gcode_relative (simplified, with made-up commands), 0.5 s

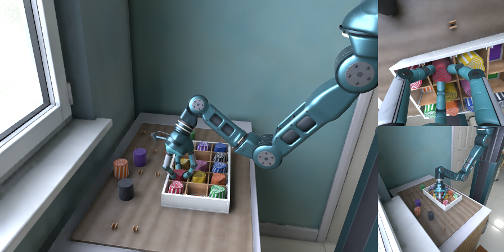R 537 -44 72, 0 0 -100, -69 -72 0, 31, tips 0 -23 152, 21 12 152, -21 12 153. Base. Camera 396 817 707, 11 -88 -46, -99 -14 3

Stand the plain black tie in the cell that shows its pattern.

G91 G1 X8.0 Y3.7 Z25.9 A0.0 B0.0 C0.0 S76.7
M100 (thumb) 0.0 -22.2 -0.4
M100 (index) 17.8 9.6 -0.4
M100 (middle) -18.4 10.5 0.3
